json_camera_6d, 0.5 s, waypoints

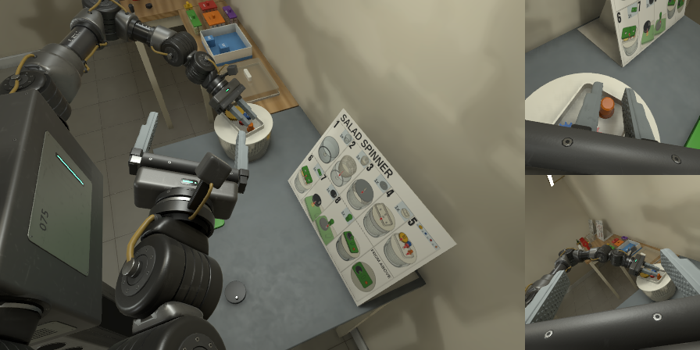R -89 -59 414, -2 -77 64, 96 17 24, 110. L -41 -175 933, 70 69 19, -55 68 -48, 25. Camera 818, -2 -59 -81
{"right": {"position": [-0.089, -0.059, 0.414], "rotation": [0.293, -0.617, -0.730, 0.956, 0.174, 0.236], "gripper": 0.110}, "left": {"position": [-0.041, -0.175, 0.933], "rotation": [0.462, -0.230, -0.857, -0.550, 0.684, -0.480], "gripper": 0.025}}

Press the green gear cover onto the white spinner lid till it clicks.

{"right": {"position": [-0.090, -0.058, 0.414], "rotation": [0.293, -0.616, -0.731, 0.956, 0.176, 0.234], "gripper": 0.110}, "left": {"position": [-0.108, -0.094, 0.885], "rotation": [0.378, -0.100, -0.920, -0.758, 0.538, -0.370], "gripper": 0.074}}
